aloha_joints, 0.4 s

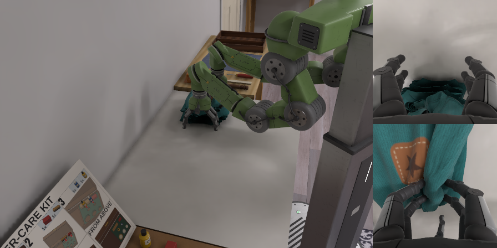R joints -40 21 47 43 127 139 -59, 493 150 85, 3 3 -100, -70 -71 -4, 37, tips 19 -26 147, 18 27 147, -18 24 147, -18 -25 147. L joints 14 -32 82 64 60 -148 -89, 429 283 56, 0 0 -100, 71 71 0, 121, tips 18 69 147, 18 -68 147, -18 -68 147, -18 68 147. Torso joints 641. Base. Camera -579 984 916, 70 -43 -57, -56 -83 -5
[0.239, -0.564, 1.425, 1.109, 1.045, -2.576, -1.550, 0.96, 0.018, 0.069, 0.147, 0.018, -0.068, 0.147, -0.018, -0.068, 0.147, -0.018, 0.068, 0.147, -0.697, 0.363, 0.827, 0.748, 2.214, 2.428, -1.022, 0.29, 0.019, -0.026, 0.147, 0.018, 0.027, 0.147, -0.018, 0.024, 0.147, -0.018, -0.025, 0.147, 0.641, 0.000, 0.000, 0.000]

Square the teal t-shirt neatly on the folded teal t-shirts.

[0.239, -0.564, 1.425, 1.108, 1.045, -2.576, -1.550, 0.95, 0.018, 0.068, 0.147, 0.018, -0.068, 0.146, -0.018, -0.068, 0.147, -0.018, 0.068, 0.147, -0.693, 0.277, 0.849, 0.847, 2.248, 2.391, -0.998, 0.36, 0.019, -0.033, 0.147, 0.018, 0.029, 0.147, -0.018, 0.027, 0.147, -0.018, -0.034, 0.147, 0.641, 0.000, 0.000, 0.000]
